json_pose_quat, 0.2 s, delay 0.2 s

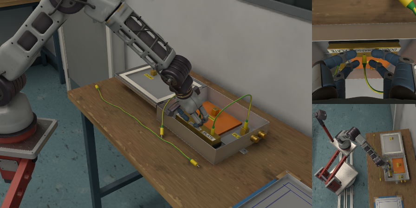R 378 -660 67, 31 -29 -90, 70 71 1, 30, tips 18 -22 130, 18 23 131, -18 20 147, -18 -20 147. Base. Camera -618 -659 758, 84 12 -54, 15 -99 2
{"arm": {"position": [0.378, -0.660, 0.067], "rotation": [0.204, 0.372, 0.902, -0.079], "gripper": 0.030, "thumb": [0.018, -0.022, 0.130], "index": [0.018, 0.023, 0.131], "middle": [-0.018, 0.020, 0.147], "ring": [-0.018, -0.020, 0.147]}, "base": [0.000, 0.000, 0.000]}

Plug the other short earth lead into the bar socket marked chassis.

{"arm": {"position": [0.379, -0.661, 0.077], "rotation": [0.204, 0.371, 0.903, -0.079], "thumb": [0.018, -0.023, 0.130]}}
